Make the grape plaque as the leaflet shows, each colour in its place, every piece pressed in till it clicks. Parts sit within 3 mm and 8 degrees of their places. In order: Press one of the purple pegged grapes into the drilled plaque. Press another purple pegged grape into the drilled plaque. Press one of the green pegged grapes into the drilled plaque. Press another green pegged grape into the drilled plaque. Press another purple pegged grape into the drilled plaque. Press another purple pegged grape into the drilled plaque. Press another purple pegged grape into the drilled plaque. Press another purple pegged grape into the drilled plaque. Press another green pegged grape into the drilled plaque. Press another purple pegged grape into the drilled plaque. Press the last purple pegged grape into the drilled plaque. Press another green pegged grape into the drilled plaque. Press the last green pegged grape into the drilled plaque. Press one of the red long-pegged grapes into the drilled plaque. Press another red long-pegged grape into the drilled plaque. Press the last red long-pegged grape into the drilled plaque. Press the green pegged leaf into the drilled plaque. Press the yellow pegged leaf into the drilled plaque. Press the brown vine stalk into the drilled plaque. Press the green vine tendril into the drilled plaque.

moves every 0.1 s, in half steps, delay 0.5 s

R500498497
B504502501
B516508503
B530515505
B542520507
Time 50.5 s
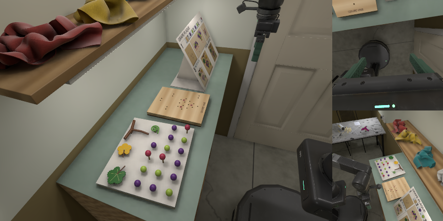C544 R581588413500600500540500592110e619495336

B547523508
B545522508
R502500499 B537519507
B525512505
hold
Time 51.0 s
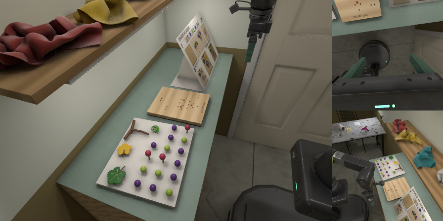C544 R571588412500600500539500592110e612495335

hold
hold
hold
hold
hold
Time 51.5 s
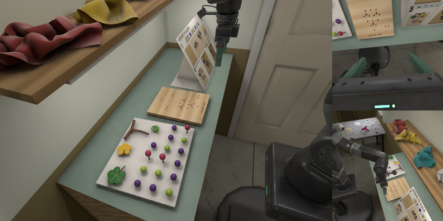C544 R546589409500600500537500593110e587495333

hold
R500498497
R494498487
R486498473501500502500
R473498450502500506500
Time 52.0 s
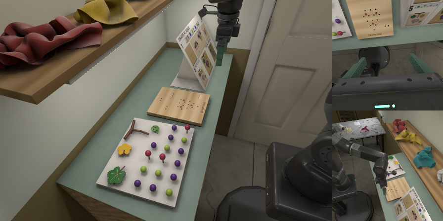C544 R547588409500600500537500593110e587495333

R461498429503500507500
R453498412503498507500
R448496403503498510500
R447496402503500510500
R447496402503500510500
R445498403503498510500
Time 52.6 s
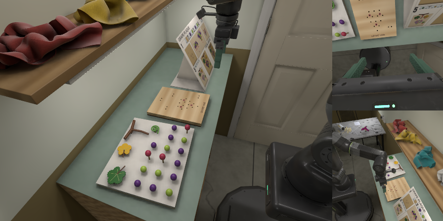C544 R544588404498600500537500593110e589495330

R445498403503498510500
R445498403502500509500
R444498401500500510500
R444498401502498512500
R445496403503498510500
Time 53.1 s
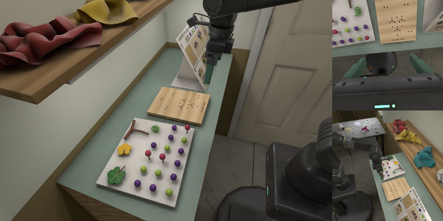C544 R530588379490599504537499593110e597492318

R445496403503500510500
R445498403503500510500
R447498409502498509500
R453498419501498507500
R467498442501500507500
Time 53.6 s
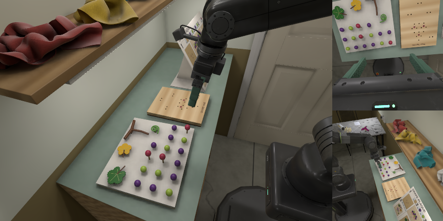C544 R515587353482598507536500593110e602492313

R480498465499500506500
R490498485
hold
R500500500
hold
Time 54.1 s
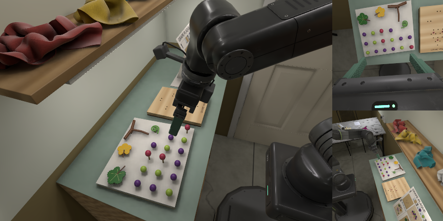C544 R501587327474596511535499594110e599492312

R501502502500500500460
R502506509500498500460
R501516517500498497460
R501532533498498494500
R500548548497500490460
R500560561496498488460
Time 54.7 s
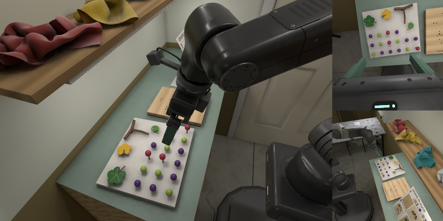C544 R499587324472596510535500594110e599492312

R500566567496498488466
R502570570496498485500
R504570572496498485500
R501570571497498487500
R502568570497496487500
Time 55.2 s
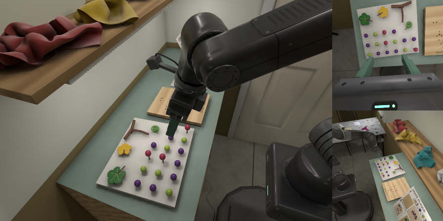C544 R499593331476597509534500594070e593493312

R502568570497496487500
R504568569496498488500
R502566557497498490500
R503560542498498491500
R503546523
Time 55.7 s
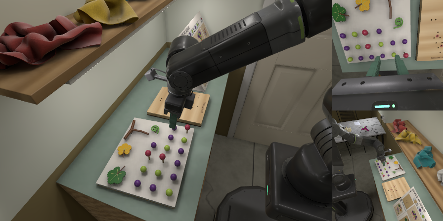C544 R499614351490599504532500595036e569498320

R502530509
R503512500
hold
R502498499
hold
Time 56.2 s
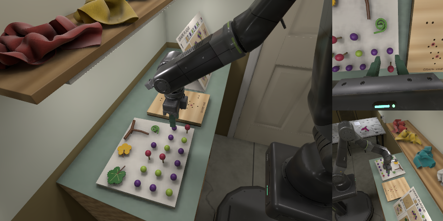C544 R499631366500600500529500596036e553507331

hold
hold
hold
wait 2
R503504497
R503510497
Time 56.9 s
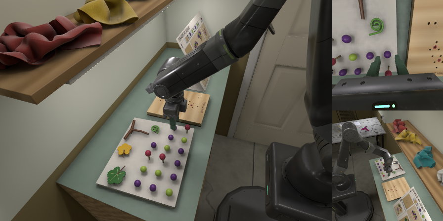C544 R499634366500600500529500596036e551508331

R502520499
R502524499
R503522500
R503516500
hold
R502502499
R502500499500500500464
hold
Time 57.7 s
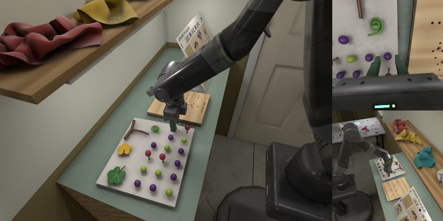C544 R499638366500600500529500596036e549509332

hold
hold
hold
hold
R502496499
R502486499
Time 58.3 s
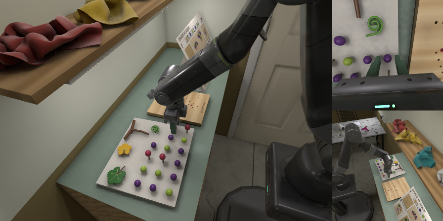C544 R499641366500600500529500596036e548510332

R502472499
R503448500
R504430505
R511428530500502500500
R519442559499504498500
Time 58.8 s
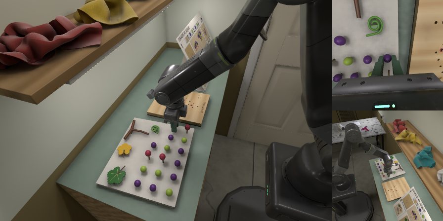C544 R499640366500600500529500596020e548510332

R526468584499504498500
R532488595500504500500
R534498601502504499500
R532502597502504499500
R528512583501504502500
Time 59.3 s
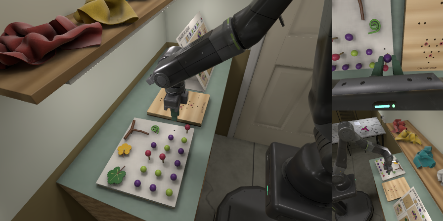C544 R501625370500600500530500595020e556505330

R523522561501504502500
R513528533
R506526511502500499500
R503514500
hold
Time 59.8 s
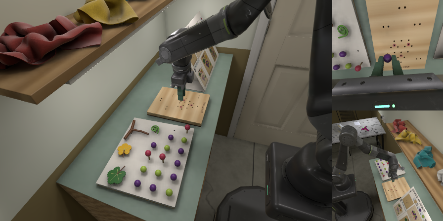C544 R508623396500600499534501594020e558507342

hold
hold
R500510497
R500520497
R500528497
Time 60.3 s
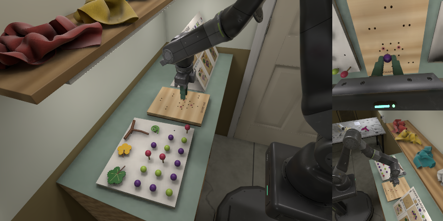C544 R511629402500600500535500594020e556510348

R502528496
R502524499
R502522499
R502524499
R502526499
R502524499
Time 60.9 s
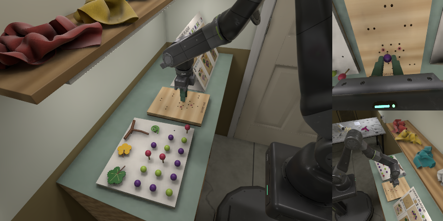C544 R511633402500600500535500594020e554512350

R502520499
R502520499
hold
hold
R502506499
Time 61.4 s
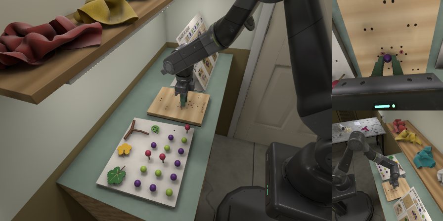C544 R511640402500600500535500594020e551515352

R502496499
R502494499
hold
hold
R502494499500500500510
R502494499500500500509
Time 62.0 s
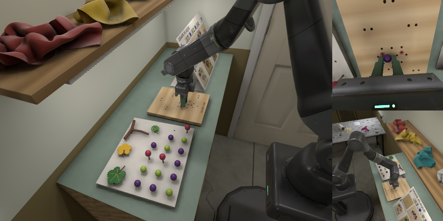C544 R511640402500600500535500594020e551515352

hold
hold
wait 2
R500492497
R500480497
R498462488500500500507
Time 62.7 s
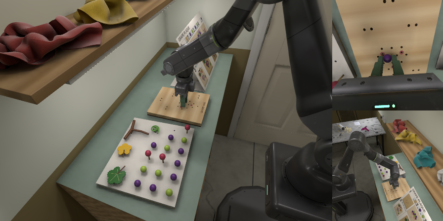C544 R511639402500600500535500594030e551514352

R493444472
R482448445501498502500
R471474416
R464494398500496500500
R461500393
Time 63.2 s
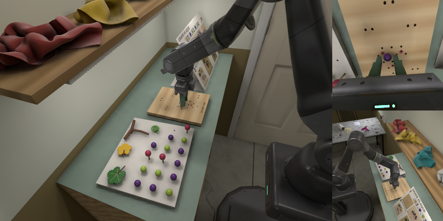C544 R511638402500600500535500594029e552514351

R463498394500496500500
R465498392
R467502401498496501500
R470510411498496501500
R477518436
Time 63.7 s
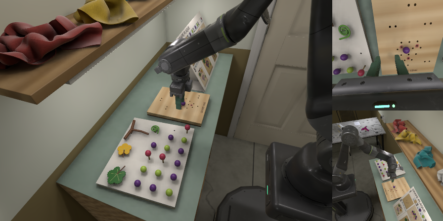C544 R504629383500600501533500595036e555507337

R489524468
R500522490
hold
R502500499
hold
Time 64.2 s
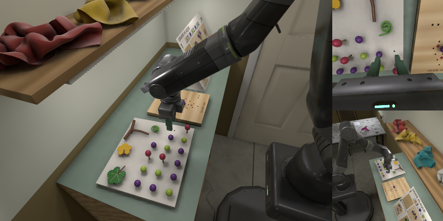C544 R494630357500600501530499595036e552507325

hold
R503506500
R503514500
R503520500
R503524500
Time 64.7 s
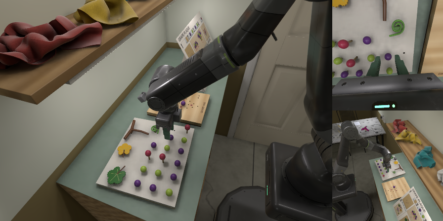C544 R493634355500600500530500595036e550508325

R503522500
R502516499
hold
R502502499
R503500500500498500464
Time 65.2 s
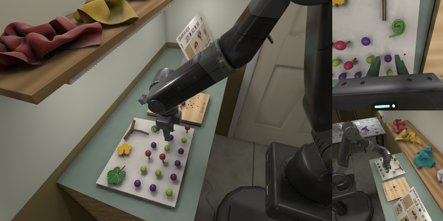C544 R494637355500600500530500595036e548509326

hold
R502498499500500500500
hold
hold
hold
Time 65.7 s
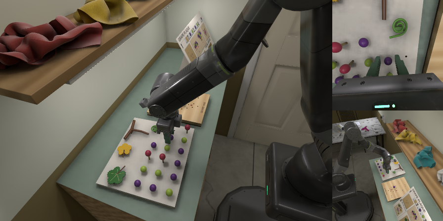C544 R494641355500600500529500596036e545510326

hold
hold
R503496500
R503486500
R501470502
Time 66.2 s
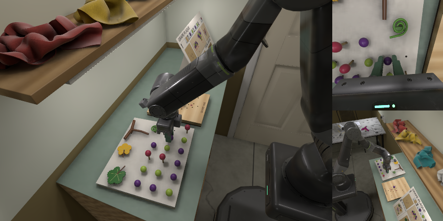C544 R494640355500600500529500596020e546510326

R501444502
R503422507
R510428538500502500500
R518448573
R522474598499504498500
R524490606
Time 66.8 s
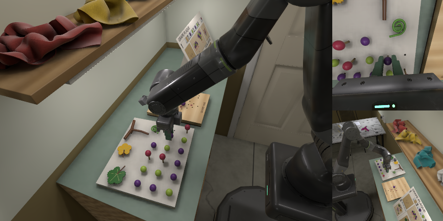C544 R494634355500600500529500596020e550508325

R525500608502504499500
R525500608
R527498607501504502500
R525500605
R521510591
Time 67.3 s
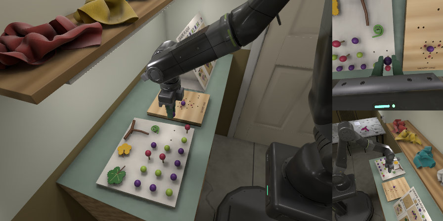C544 R497623371500600499531501595020e556505330

R516522572502502499500
R510528541
R505526516
R503516500
hold
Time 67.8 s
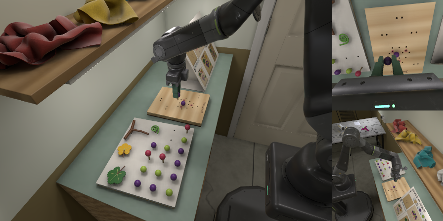C544 R503623400500600499534501594020e555509344

hold
hold
hold
R500508497
R500520497
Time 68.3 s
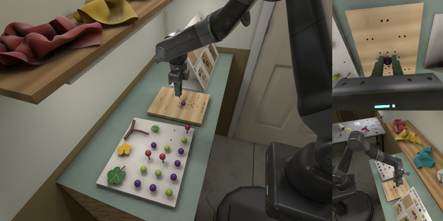C544 R505629408500600500534500594020e552514352

R500528497
R502528499
R502524499
R502520499
R502522499
R502526499
R502524499
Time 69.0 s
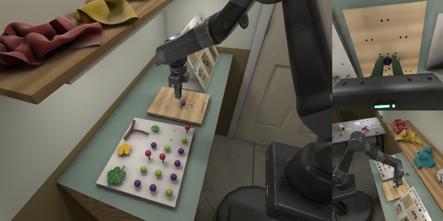C544 R505634408500600500534500594020e550516353

R502518499
R502518499
hold
hold
R500506497
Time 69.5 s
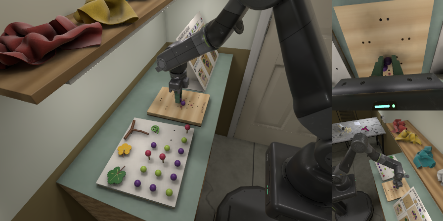C544 R505640408500600500534500594020e548518355

R500496497
R500494497
hold
R502492499
hold
R502492499500500500510
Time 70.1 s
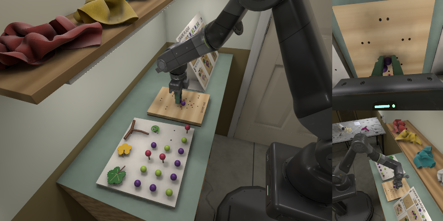C544 R505640408500600500534500594020e548518355

R500492497500500500509
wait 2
R502498499
R502488499
R502474496500500500507
R503456488500496500500
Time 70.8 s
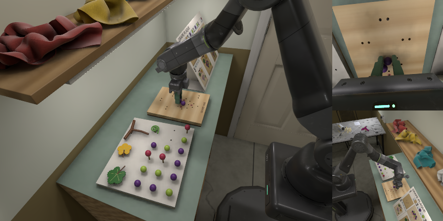C544 R505640408500600500534500594030e548518355

R502448478500490500500
R504462461500480500500
R505482445500470500500
R503494436500464500500
R503498433500462500500
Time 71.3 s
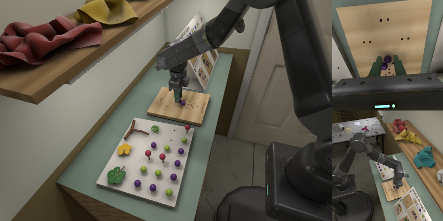C544 R505636408500600500534500594029e549517354

R505500432500462500500
R505498432500462500500
R505498432500462500500
R506498434500462500500
R506500434500464500500
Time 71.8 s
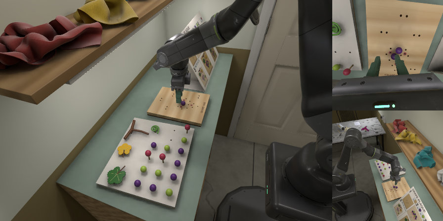C544 R505629397500600500514500599036e554510345

R505498432498464501500
R505498432498464501500
R506498434500462500500
R506500434500462500500
R506500434500464500500
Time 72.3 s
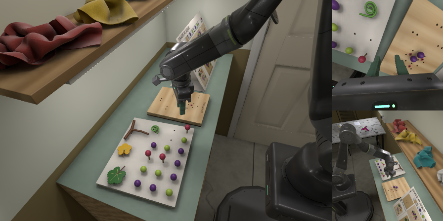C544 R506629377500600500476500597036e558505334

R505506445500468500500
R503514456499474498500
R503522475497486500500
R503524488498496501500
R502516496
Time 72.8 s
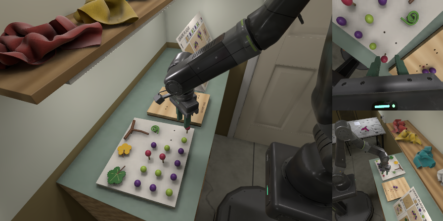C544 R507629361500600500447500585036e560502327

hold
R502498499500500500500
hold
R502500499
R501506502
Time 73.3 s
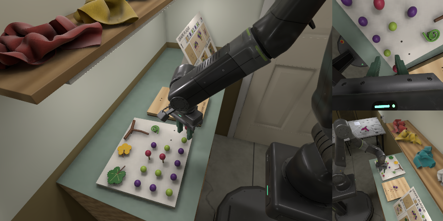C544 R508633352500600500432500573036e559503323

R501512502
R503520500
R502526499
R502524499
R502516499
hold
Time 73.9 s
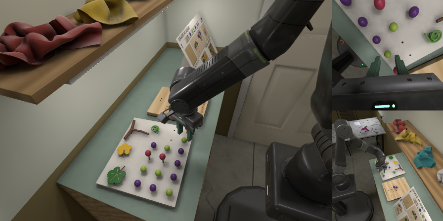C544 R508634351500600500432500573036e558503323

R503502500
R503500500500500500464
hold
hold
hold
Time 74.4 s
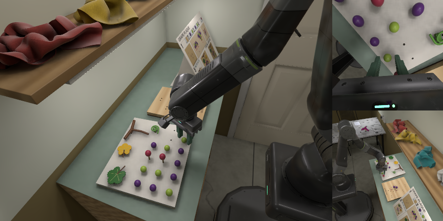C544 R508640351500600500432500573036e553505324

hold
hold
R502496499
R502486499
R502474499
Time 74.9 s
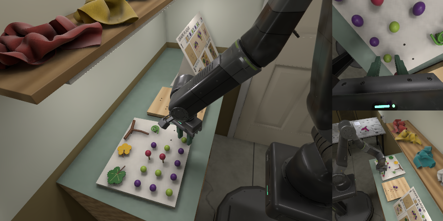C544 R508641351500600500432500573024e553506324

R503452500
R502432506
R505428529
R507438556
R508464581500502500500
R508488596500504500500
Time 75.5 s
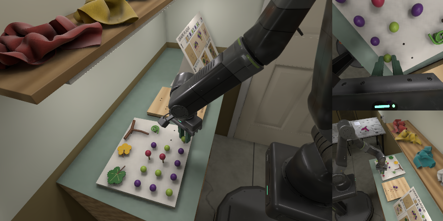C544 R508637351500600500432500573020e558503323

R510500602
R511500604502504499500
R511498604
R510498602503502500500
R509500601501502502500
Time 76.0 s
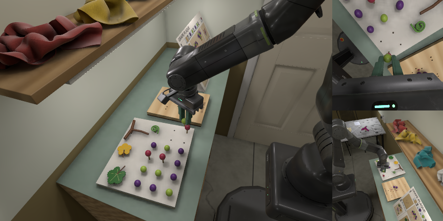C544 R509623362500600500432500574020e565500326

R511502597501504502500
R509512582
R508522561502502499500
R505528532
R503524510
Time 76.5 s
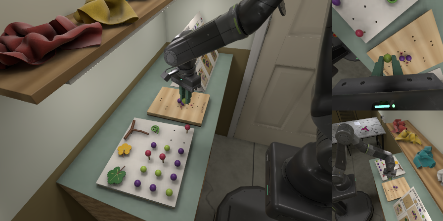C544 R511623390500600500435500576020e561505339

R502514499
hold
hold
hold
hold
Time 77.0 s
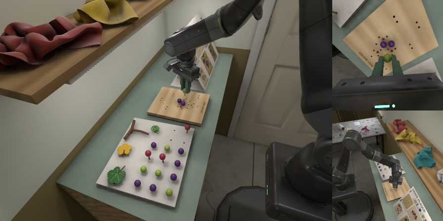C544 R513627409500600500436501577020e557511351

R502508499
R502520499
R500528497
R500528497
R502524499
R502520499
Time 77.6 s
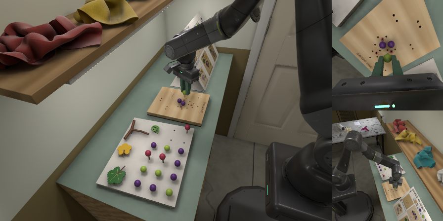C544 R513629409500600500436500577020e556512352

R502522499
R500526497
R500524497
R502518499
R502518499
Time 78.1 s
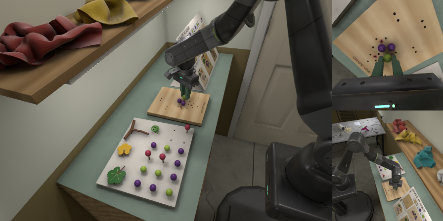C544 R513636409500600500436500577020e554514354

hold
hold
R502506499
R502494499
R502492499
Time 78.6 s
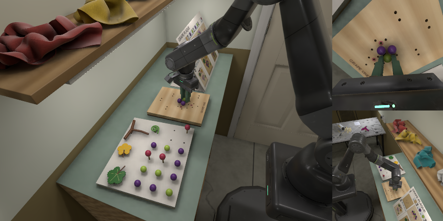C544 R513640409500600500436500577020e551516356

hold
hold
R502492499500500500510
hold
hold
hold
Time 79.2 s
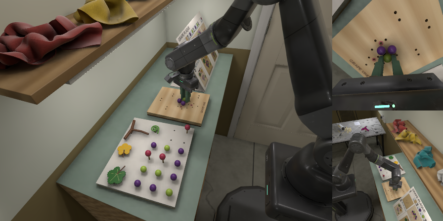C544 R513640409500600500436500577020e552516356

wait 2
R500494497
R500482497
R497464490500500500507
R494446477
R486450450500498500500
R476472419
